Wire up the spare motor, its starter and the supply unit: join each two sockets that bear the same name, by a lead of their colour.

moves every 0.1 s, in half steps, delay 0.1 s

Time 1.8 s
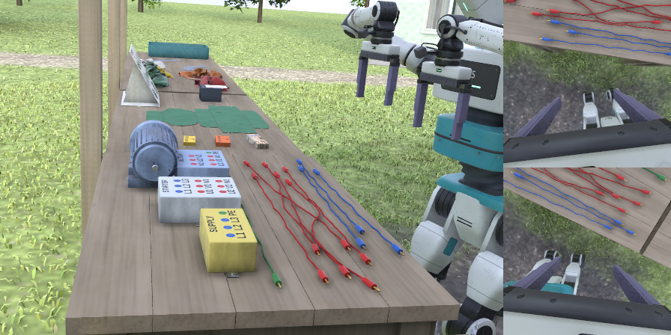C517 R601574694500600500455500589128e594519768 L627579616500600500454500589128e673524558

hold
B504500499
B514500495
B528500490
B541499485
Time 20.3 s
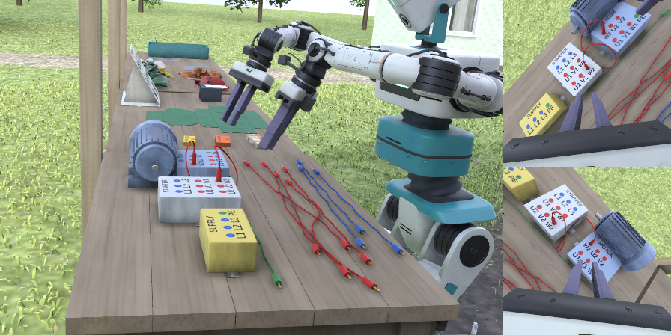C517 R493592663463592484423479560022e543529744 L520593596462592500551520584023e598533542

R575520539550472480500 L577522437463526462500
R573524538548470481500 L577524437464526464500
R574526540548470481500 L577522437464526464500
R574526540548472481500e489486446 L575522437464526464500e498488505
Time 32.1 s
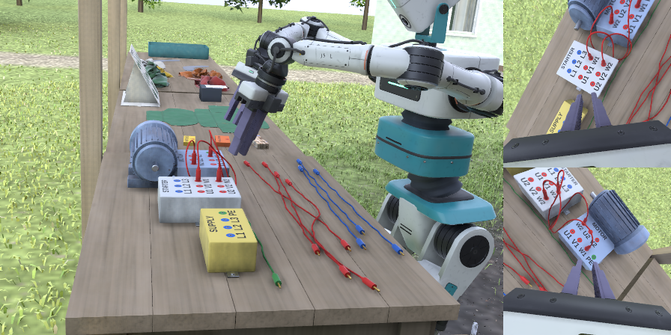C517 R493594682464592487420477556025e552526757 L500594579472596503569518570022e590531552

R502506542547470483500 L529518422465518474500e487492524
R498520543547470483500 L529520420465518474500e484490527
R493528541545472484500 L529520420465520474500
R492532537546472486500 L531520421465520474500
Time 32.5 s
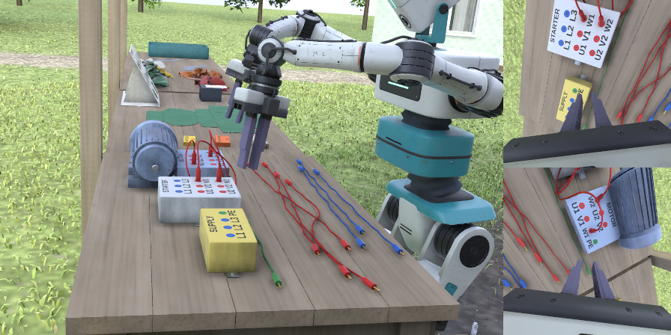C517 R492597691476596514408473527025e546522746 L506598562489598481582520554022e587530556

R491534533548470485500 L531520421465518474500
R492536531548470485500 L529520422466518476500
R492538531548472485500e471522436 L529520422466518476500
R493540528546472486500 L529520422465518474500
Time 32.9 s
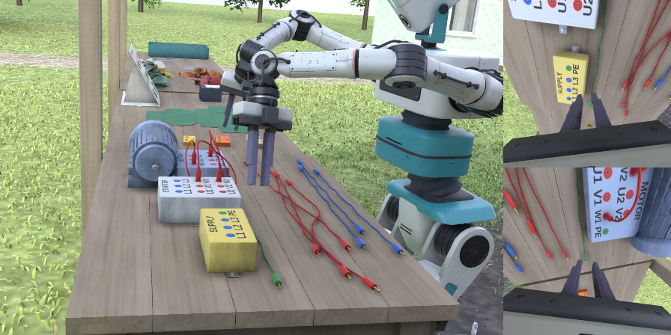C517 R491605698482589543402481497025e540524732 L513602545502590457592515537022e585532559

R493542524545472484500 L529524422465518474500
R494544519543472485500 L530534424465520474500e493518505
R495548517538476489500 L529544426468520475500e495530498
R496546514525484493500 L521552439476514481500e499546492
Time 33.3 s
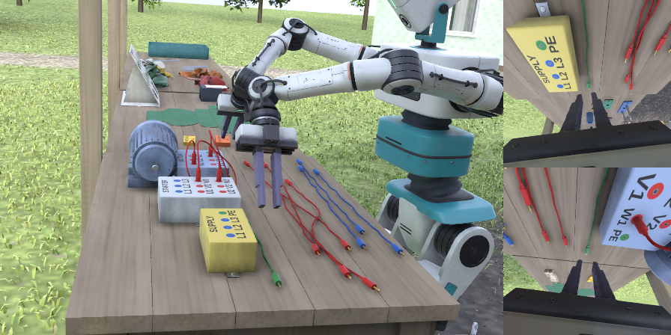C517 R490615703480573565403497474025e535531718 L519609528511575435598504521022e583537559

R498542507511492496500 L516556454483508489500e499552490
R499534504 L510552473492504494500e501548491
R499528504e495526504 L504548488
R499520503e496524506 L502536493
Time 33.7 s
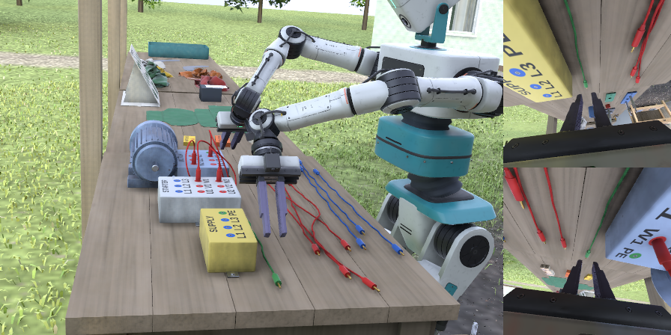C517 R489622704479570568404500471025e534537715 L522621521512570429599500517022e583547558

R498514501e498518505 L501526497
R500506500e499508503 L499512498
Re499504503
hold
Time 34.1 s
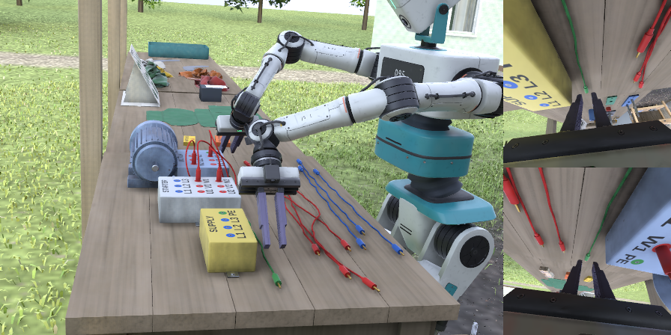C517 R489624704479570568404500471025e534539716 L522624520512570429599500517022e583549558

hold
hold
hold
R490520520503502501500 L502520480500510500506
R482540540503506501500 L504540458500520500500
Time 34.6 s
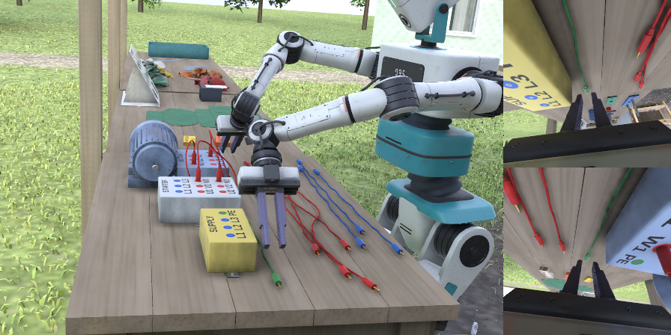C517 R488626706479570569404500471025e533540716 L522626519510570429599500514022e583550557

R482548551e499542526 L508550444500524500500e536520453
R484544550e499540534 L505544447500524500500e536524453
R489534536e500530525 L502532465500516500500e522518473
R495522515e500522511 L501522485
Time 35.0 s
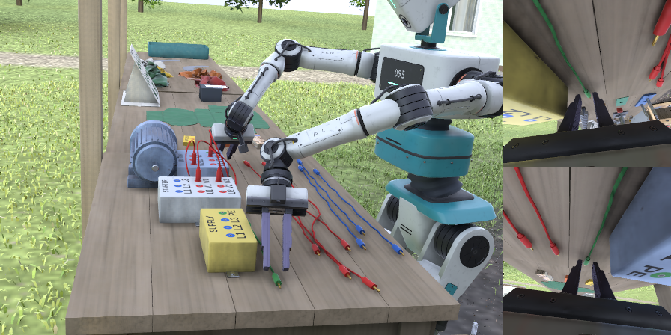C517 R485634715481569570404500474025e533548722 L523634509500570428600500499028e590554548

R499512503 L501512496
hold
hold
R500502500500500500475 L500502500500500500472
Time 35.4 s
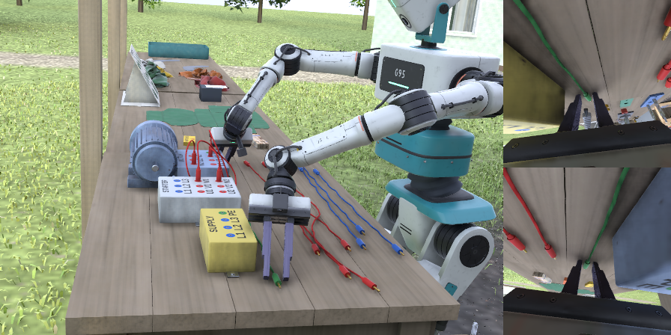C517 R485636716481569569404500473025e533550722 L523636508499569428600500498028e590555548

hold
hold
hold
hold
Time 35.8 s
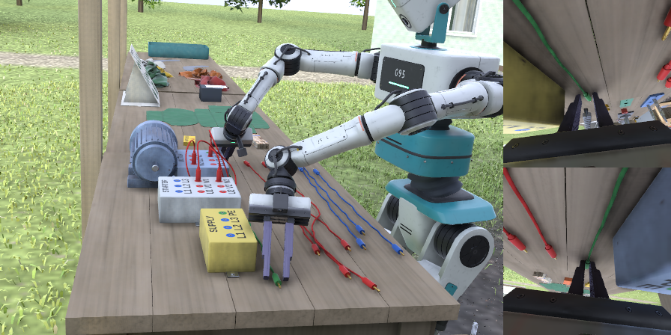C517 R485636716481569569404500473011e533550722 L523636508498569428600500498012e590555548

hold
hold
hold
R502488493 L499484509
R505472485498502501500 L500466519503498501500
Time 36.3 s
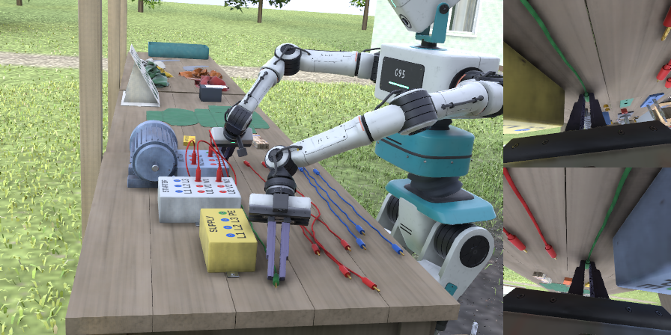C517 R485636716481569569404500473011e533549722 L523636508499569428600500498012e590554548

R511456477491506503500 L501448527510490509500
R512450474479514507500 L501440534521484516500
R510450475466522512500 L498440535529476522500
R508452476459526515500 L496444536535472528500
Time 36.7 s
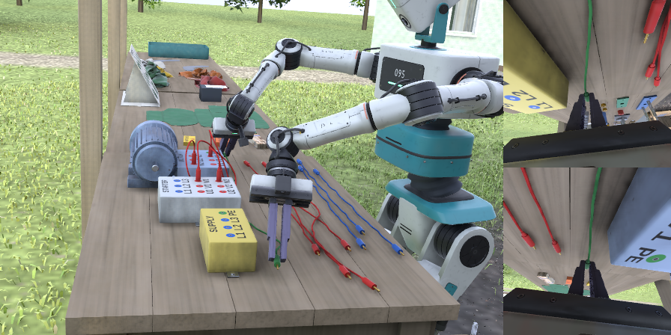C517 R487627711482576563402493481011e535543729 L523625515498576436599508507012e594546544

R508454476455528516500 L491448535538470529500e531470474
R506454475453530517500 L487450536538470529500e531470479
R503456471453530517500 L484452538538468529500
R501456472452528515500e531486563 L480454539539470531500
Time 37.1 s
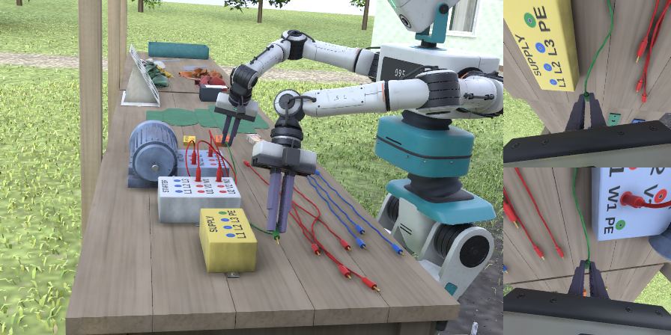C517 R489615705481592534403477511011e541538744 L520612524490592461589525537012e600540538

R498456471453528517500 L476458540539470531500
R496458470453530517500 L472460542538470529500
R493460469455530516500 L468466541538470529500
R489462468455528516500 L465470540539470531500
